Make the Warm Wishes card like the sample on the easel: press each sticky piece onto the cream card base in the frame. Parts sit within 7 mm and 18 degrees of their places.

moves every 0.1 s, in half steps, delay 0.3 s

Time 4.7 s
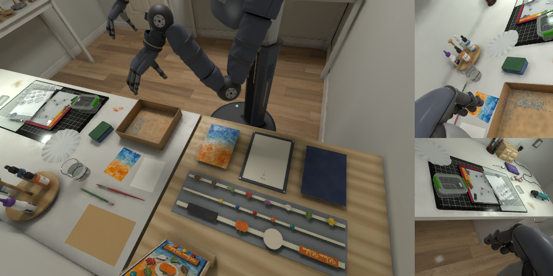C556 R376618496500600500410501457096t515488623i521606624m504606625r487607622l472604602e442594572 L431612389500600500590500543096t515512623i521394624m504394625r487393622l472396602e505624387

B503500529
R496502494 L498502495 B504500537
B505500546
B506500554
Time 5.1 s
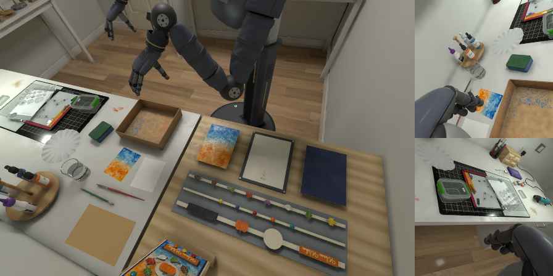C556 R376617493500600500411500454096t515488623i521606624m504606625r487607622l472604602e438594569 L434611387500600500589500546096t515512623i521394624m504394625r487393622l472396602e506624386

R503498499 B507500560
L501500498 B508500565
B508500571
R501500498 B508500576
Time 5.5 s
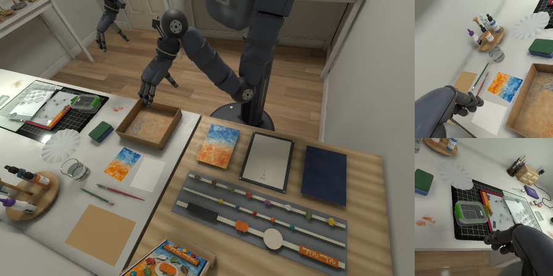C556 R373618467500600500420500441096t515488623i521606624m504606625r487607622l472604602e424594555 L447611371500600500580500559096t515512623i521394624m504394625r487393622l472396602e516624382

L503500499 B508501578
B509501580
R503500499 B509501580
B509501580
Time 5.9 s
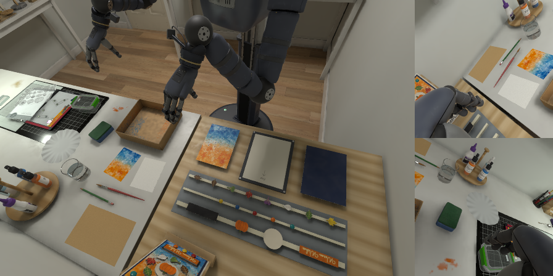C556 R375618431500600500435500424096t515488623i521606624m504606625r487607622l472604602e406594529 L468611354500600500566500576096t515512623i521394624m504394625r487393622l472396602e533624380

B509501578
B508501575
B508501571
B507500566
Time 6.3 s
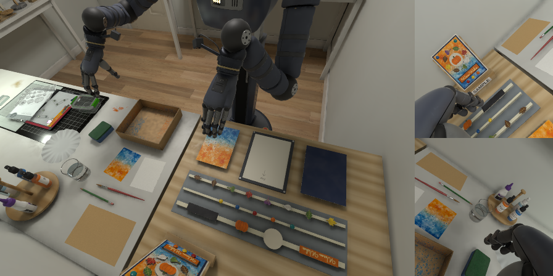C556 R385618397500600500452500412096t515488623i521606624m504606625r487607622l472604602e393594495 L492611342500600500548500588096t515512623i521394624m504394625r487393622l472396602e552624382

B507500560
R497500501 B506500554
B505500546
B504500538
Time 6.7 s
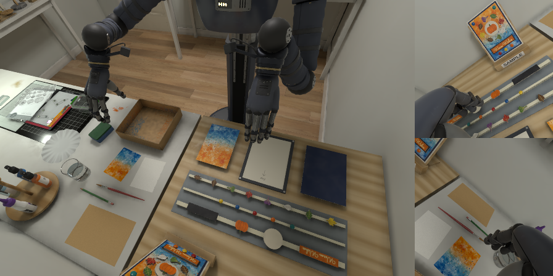C556 R402618366500600500473500404096t515488623i521606624m504606625r487607622l472604602e388594463 L519611336500600500527500596096t515512623i521394624m504394625r487393622l472396602e569624388

R499498504 B503500529
L497498501 B502500520
B501500510
R497500503 L497500501
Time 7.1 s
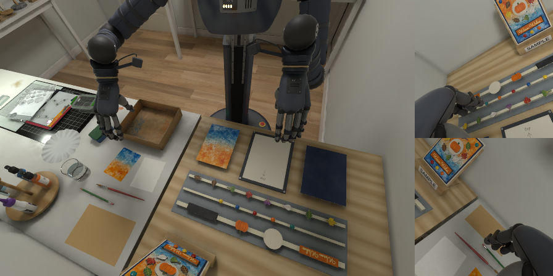C556 R417618347500600500487500401096t515488623i521606624m504606625r487607622l472604602e389594442 L537611335500600500513500599096t515512623i521394624m504394625r487393622l472396602e579624394

L497500501
hold
hold
R503500499
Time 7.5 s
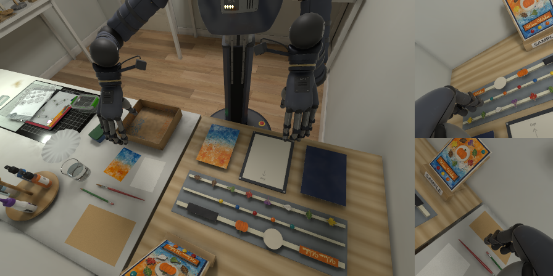C556 R421618343500600500491500400096t515488623i521606624m504606625r487607622l472604602e390594437 L542611335500600500509500600096t515512623i521394624m504394625r487393622l472396602e581624396

hold
hold
hold
R500504500 L500504500
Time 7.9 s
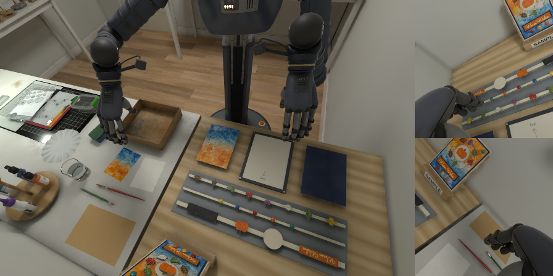C556 R421618343500600500491500400096t515488623i521606624m504606625r487607622l472604602e390594437 L541611335500600500509500600096t515512623i521394624m504394625r487393622l472396602e581624396

R500518500e500518500 L500518500e500518500
R500532500e500534500 L500532500e499534497
R500538500e498540499 L500538500e499540497
R500532500e500534500 L500532500e499534497
R500518500e500520500 L500518500e500520500
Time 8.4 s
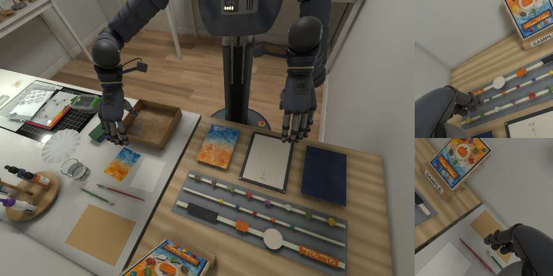C556 R421621344500600500491500400096t515488623i521606624m504606625r487607622l472604602e390595437 L541614335500600500509500600096t515512623i521394624m504394625r487393622l472396602e581626396

hold
hold
hold
hold
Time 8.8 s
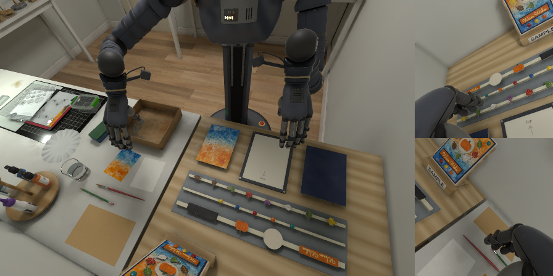C556 R421626343500600500491500400096t515488623i521606624m504606625r487607622l472604602e390603437 L541620335500600500509500600096t515512623i521394624m504394625r487393622l472396602e581633396

hold
Lm500502500
Li498500500m500519499r500511501l500502501
Li496500500m500544485r500542494l502524507
Li495500500m501555462r502564467l506554496
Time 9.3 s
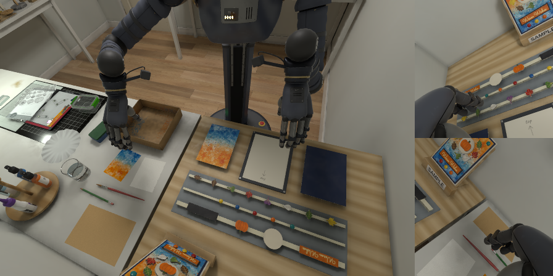C556 R421626343500600500491500400096t515488623i521606624m504606625r487607622l472604602e390602437 L541620335500600500509500600096t515512623i521394624m504394625r487393622l472396602e581632396

Lm502542456r503552448l507561468
Li498500500m502518468r502524456l504538454
Ll502512463
Lm501501494r500500495l500500483
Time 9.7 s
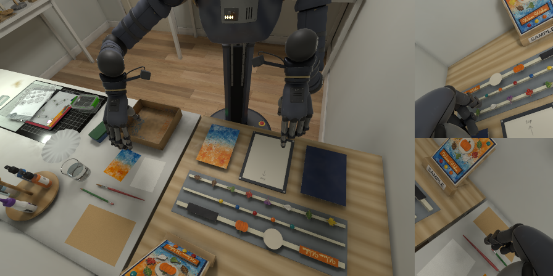C556 R421626343500600500491500400096t515488623i521606624m504606625r487607622l472604602e390602437 L541620335500600500509500600076t515512623i517395624m505447600r488449603l476437606e581632396

Lm500500496r500499495l501500494
Rm500498500 Lr500499496
Ri498500500m500481499r500489501l500498501
Ri496500500m500456485r500458494l502476507
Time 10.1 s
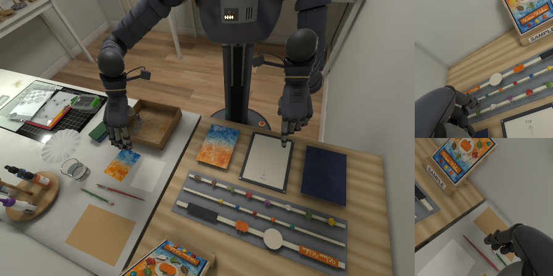C556 R421626343500600500491500400096t515488623i521606624m504606625r487607622l472604602e390602437 L541620335500600500509500600072t515512623i516395624m506456577r490461570l478461561e581632396

Ri495500500m502445462r502436467l506446496
Rm502458456r503449447l507439468
Ri498500500m502482468r502476456l504462454
Rl502488463
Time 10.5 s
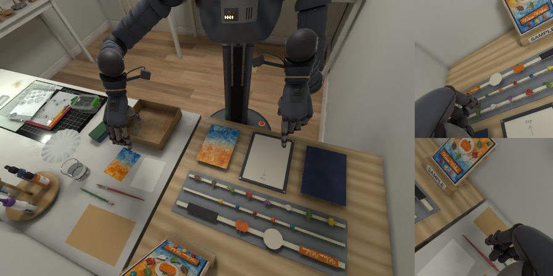C556 R421626343500600500491500400086t515488623i518605624m504573618r487578620l473590608e390602437 L541620335500600500509500600072t515512623i516395624m506456575r490460567l479461559e581632396

Rm500499494l500500483
Rm500500496r500501495l501500494
Rr500500498e489482500
R502500501r500500498e475456503
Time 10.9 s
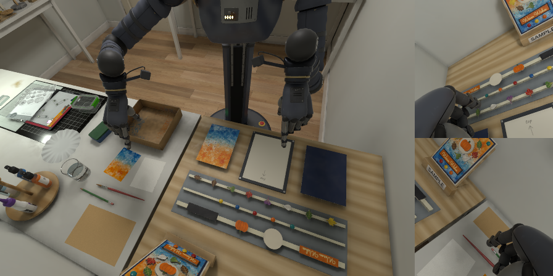C556 R421626343500600500491500400072t515488623i516605624m506544578r490539571l478539563e390602437 L541620335500600500509500600072t515512623i516395624m506456575r490460567l479461559e581632396

Rr500500499e471440503
Re473436502
Re480446501
Re482448501
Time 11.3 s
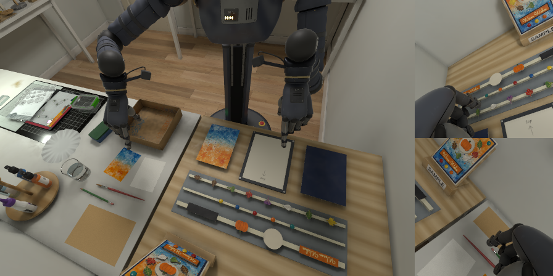C556 R421626343500600500491500400072t515488623i516605624m506544575r490540568l479539560e387598437 L541620335500600500509500600072t515512623i516395624m506456575r490460567l479461559e581633395

Re486452499
Re490460498
Re493466497
Re495470496
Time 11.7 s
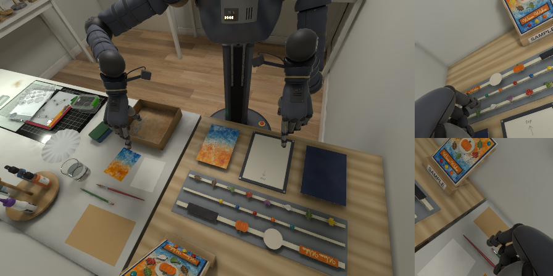C556 R421626343500600500491500400072t515488623i516605624m506544575r490540567l479539559e382585437 L541620335500600500509500600072t515512623i516395624m506456575r490460567l479461559e581633395

Re494470498
Re494468500
Re497474497
Re496476499
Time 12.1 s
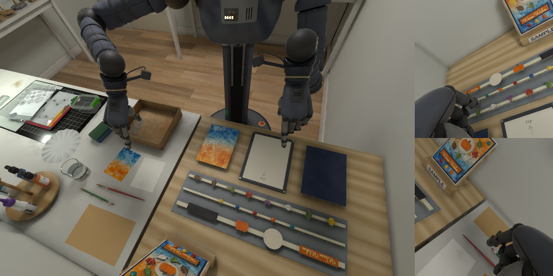C556 R421626343500600500491500400072t515488623i516605624m506544575r490540567l479539559e381578437 L541620335500600500509500600072t515512623i516394624m506456575r490460567l479461559e581633395

hold
Re500484496
Re498474495
hold
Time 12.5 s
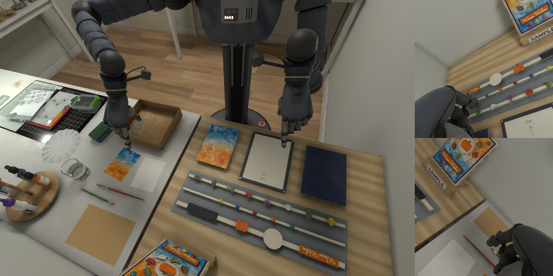C556 R421626343500600500491500400072t515488623i516605624m506544575r490540567l479539559e380571436 L541620335500600500509500600072t515512623i516394624m506456575r490460567l479461559e581633396

Re500484496
R504502500 L503500499
R513504499 L507506499e518498503
R536512497499502497500e505500476 L517514494500502500500e537498504
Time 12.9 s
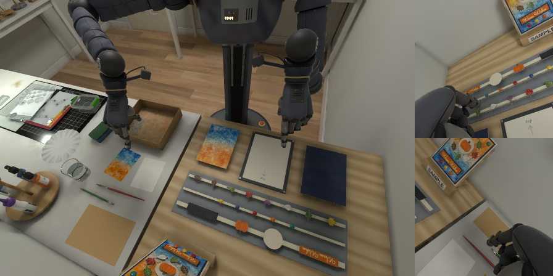C556 R421626343500600500491500400072t515488623i516605624m506544575r490540567l479539559e380568435 L541620335500600500509500600072t515512623i516394624m506456575r490460567l479461559e581633395

R570518492500504496500 L532522489499504502500e550500514
R598524487500504494500 L545530486500506504500
R610532488499506493500 L552536482500506504500
R615534488499506493500 L555538481500506504500
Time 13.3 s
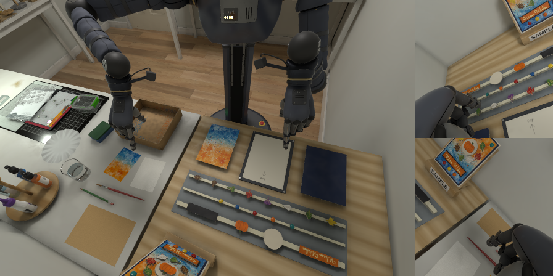C556 R427628343501600500490500401072t515488623i516605624m506544575r490540567l479539559e380566433 L544622334500600500510500599072t515512623i516394624m506456575r490460567l479461559e585632396

R617534487499506491500e545534408 L552538482501506503500
R617534487497506490500e553536411 L553540480499506502500
R617534487497506490500e565542414 L555540481499506504500
R617532487499506493500e571546419 L555538481500506504500
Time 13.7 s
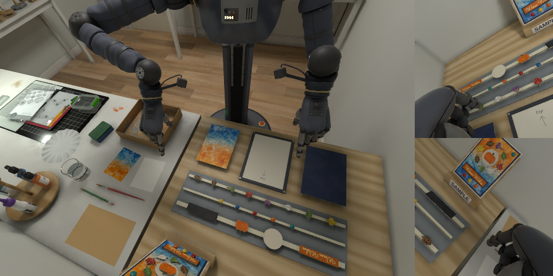C556 R448634340506600499486500401072t515488623i516605624m506544575r490540567l479539559e386572416 L554629331497600500514500599072t515512623i516394624m506456575r490460567l479461559e595634403

R617532489499506493500e580548424 L552538482501506503500
R617534489499508493500e586548431 L552538482499506502500
R617534487497508492500e591546440 L553538480499506504500
R617534487497506490500e595544450 L553538480500506504500
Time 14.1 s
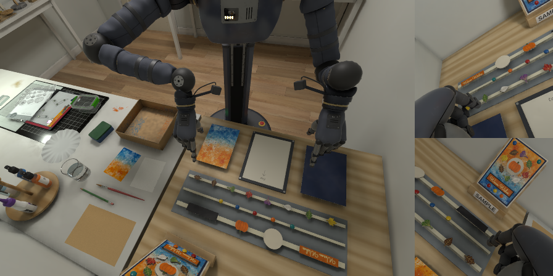C556 R478642337513599497481500402072t515488623i516606624m506544575r490540567l479539559e400581396 L567638326494600501520500598072t515512623i516394624m506456575r490460567l479461559e603634409

R617534489497506490500e598544460 L554538483501506503500
R617532489497506492500e604542466 L552538482501506503500
R617532489497506492500e607538474 L553538480501504503500
R617534489497506492500e610536484 L553538480499504504500
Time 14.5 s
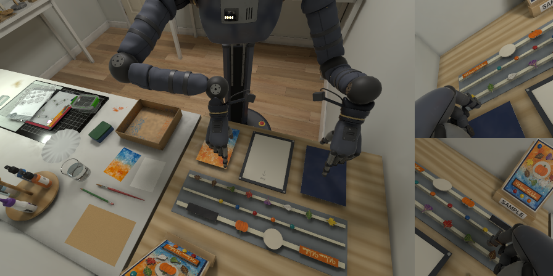C556 R504650334519598495476500403072t515488623i516606624m506544575r490540567l479539559e420591383 L578647322492600502525500597072t515512623i516394624m506456575r490460567l479461559e608633414

R617534487497506492500e611532491 L552538482499506504500
R617534489497506492500e615528499 L552538482501506503500
R617532489497506492500e615524508 L553536480501506503500
R613530487497506492500e615516514 L551534481499506502500
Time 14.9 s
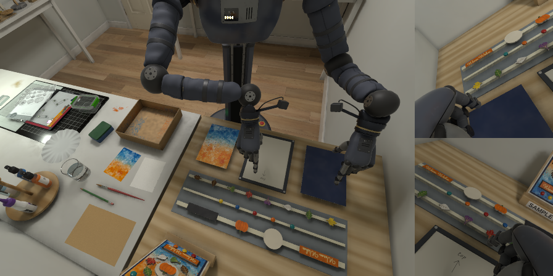C556 R530657331524597492471500404072t515488623i516606624m506544575r490540567l479539559e444600377 L590656318489599502529501596072t515512623i516394624m506456575r490460567l479461559e612631415

R604522488497506492500e608508520 L547528484499506502500
R583516492496504494500e589504520 L538520487501504503500
R552516495497502497500e559498515 L523516492
R521514496499502497500e530494506 L510514496500502500500
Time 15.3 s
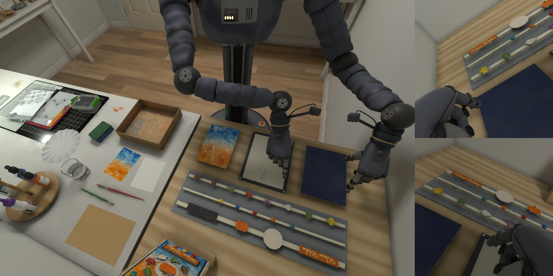C556 R553664329529595490467500406072t515488623i516606624m506544575r490540567l479539559e470605378 L600663314488599503533501595072t515512623i516394624m506456575r490460567l479461559e615629413

R505506498
L500502500
R498500499 L499500502
hold
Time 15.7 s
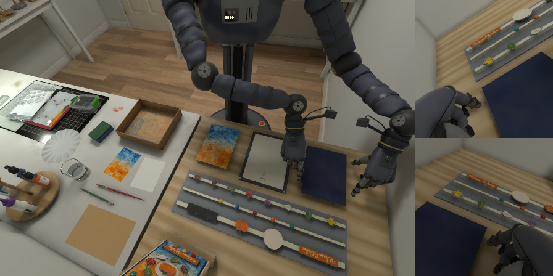C556 R566667328531594487465499406072t515488623i516606624m506544575r490540567l479539559e484605381 L606667312486599504535501594072t515512623i516394624m506456575r490460567l479461559e616627410

hold
R496514500496500488500t500503501i500497501e482522508 L498512499t500497501i500503501
R494524500492500477500t500511501i500489501e467542519 L496524499t500489501i500511501
R498520499493500484500t500511501i500489501e481532516 L491518501t500489501i500511501
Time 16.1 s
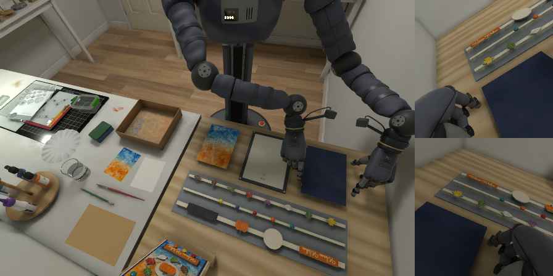C556 R566667327532594487465499406072t515488623i516606624m506544575r490540567l479539559e484604381 L606667312487599504535501594072t515512623i516394624m506456575r490460567l479461559e616627410

R507510499 L490508504
R514502497t500504500i500496500 L489504506t500496500i500504500
R512500496i500496500m500500499r500500499 L490500504i500504500m500500499r500500499
R508500497t500502500r500500498l500500499 L492498503t500498500l500500499
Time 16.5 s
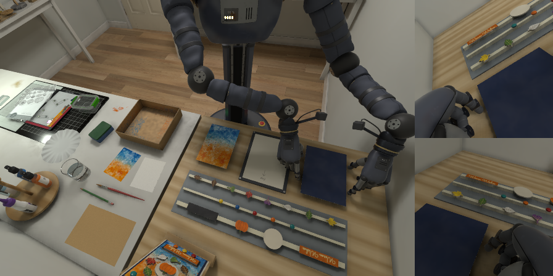C556 R566671327541590484465499406056t515498624i516594625m506544575r490540567l479539559e480610384 L605671312487599504535501594056t515502624i516406625m506456575r490460567l479461559e615628410

R504496500t501502500m500499498e504490495 L493498501t501498500m500500498r500500498
R504490500t502503501e500492496 L495492502
R504486501e496500500 L495488502t502498501
R499484504r500501499 L490488504i501502501
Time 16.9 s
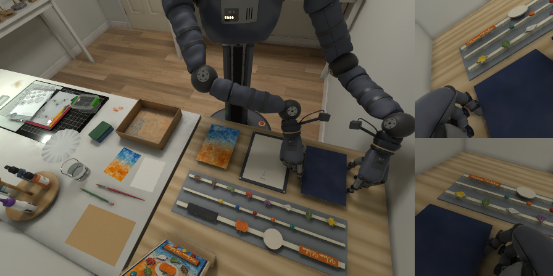C556 R568671326541590484464499407053t513500624i515591625m506544574r490540566l479539559e483610385 L604671313487599504535501594053t513500624i514408625m506456574r490460566l479461559e615628411

R486486507 L477488508
R462488515 L455490516
R442490522i501498501 L434494525t503498500
R427494527 L419496530
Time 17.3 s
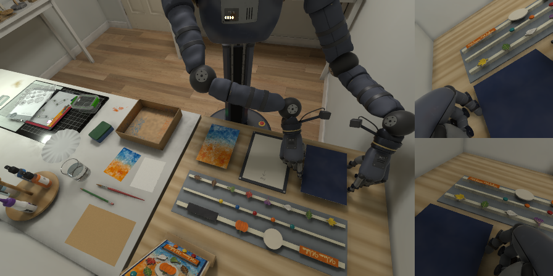C556 R567669327541590484464499407052t513500625i514592625m506543573r490540565l479539558e482609384 L603668313487599504535501594052t512499625i514408625m506456573r490460565l479461558e615628412

R419496530e408528515 L411498533
R418498532e408524519 L411500533
R418500532e410512516 L409500533
R418500532e412504516 L409500533
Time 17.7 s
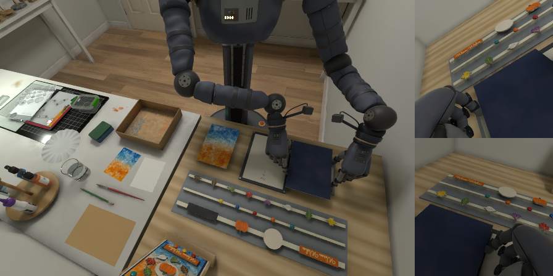C556 R553667332541590483464499407052t513501625i514592625m506543573r490541564l479539558e468612383 L589667318487599504535501594052t513499624i514408625m506456573r490460565l479461558e612631416

R418500532e413500519 L411502533
R423504530e420498522 L416506533
R433508527e432496524 L426508529
R456510519e453498520 L447512520
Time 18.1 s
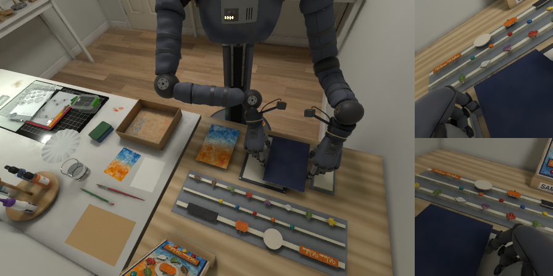C556 R535668338541590483464499407052t513501625i514592625m506543573r490541564l479539558e448616387 L570667325487599504535501594052t513499624i514408625m506456573r490460565l479461558e605636420

R477514510e476502512 L470516511
R492514503 L485514505
R502510501 L493512501
hold
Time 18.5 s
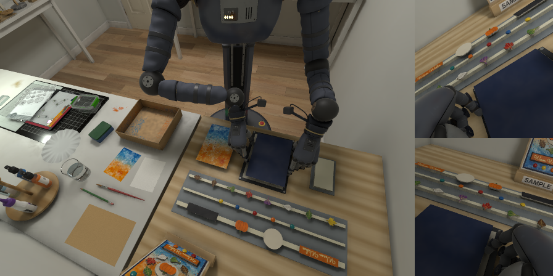C556 R522669343541590484464499407052t513501625i514592625m506543573r490541564l479539558e434615391 L558669330487599504535501594052t513499624i514408625m506456573r490460565l479461558e598639424

hold
hold
R491506507t502502500 L510502497
R478508511t502500500i501501500 L522502494t502501501i501499501
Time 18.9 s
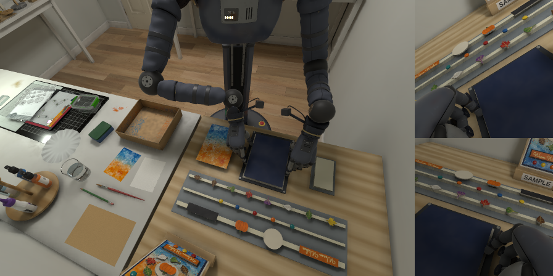C556 R521671344541590484464500407052t513501625i514591625m506543573r490541564l479539558e432616392 L557671330487599504535501594052t513499624i514408625m506456573r490460565l479461558e597640424

R482506508t500494500i500507500m500501501r500500501l500500501 L522500494t501506500i501493500m500500501r500500501l500500501
R492502503t498491500i500510500r500500502 L510498497t499509500i500490499m500500502
R501496503t497491499i500508499m500500502 L498494499499500502500i500492499
R509490499m500500501 L490490504500500504500
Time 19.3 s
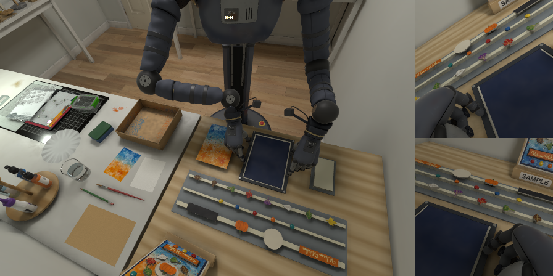C556 R519671345542590484465499406051t518501625i515591626m506543573r490541564l479539558e430616394 L559671329487599504535500594052t515499625i515408626m506456573r490460565l479461558e598640424

R530492490501498498500e526496484 L471492512506500511500t500501500
R546496482503498497500i500501500e541498478 L459498516511500515500
R534502486 L470504511509500510500
R513506494t500501500 L488508504
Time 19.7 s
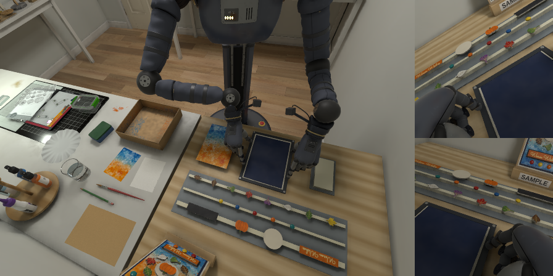C556 R519671345541590484465499406065t515492624i515600625m506543574r490541566l478539559e430616394 L559670330485599504535501594065t515507624i515398625m506456574r490460566l478461559e599639424

R502514501 L497514501
R499520502 L499518502
L499514502
hold
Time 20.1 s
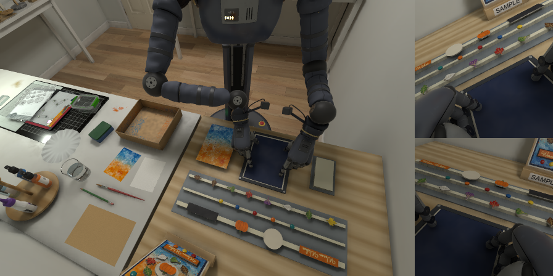C556 R526671342542589486465501406066t515492624i515602625m506544574r490541566l478539559e436616391 L553671332478597510535498594066t515508624i515398625m506456575r490460566l478461559e596640424

R500516500t499500500 L500514500t501500500
Ri499499500
R500514500 L499510502502500501500
R500500500499502502500 L500496500500500500500
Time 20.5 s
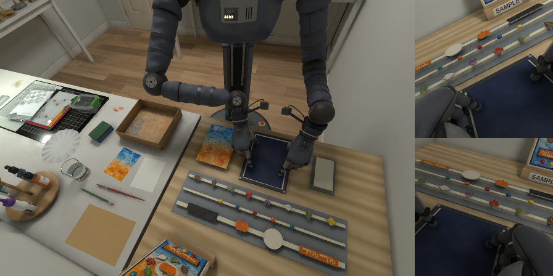C556 R526672342543589485466501406066t516492624i516602625m506544574r490541566l478539559e436616391 L552671332478597509535499594066t515508624i515398625m506456575r490460566l478461559e596640424

R499484502499502504500t498500500i498499500 L499482502497500501500i501501500
R491472505 L492472503
R476468512499500502500t499500500i500500501e475482497 L481468510
R444474523501500507500t501500500e451476504 L454474518i500499500
R415482530503500510500t501500500i501500500e428474519 L429482526
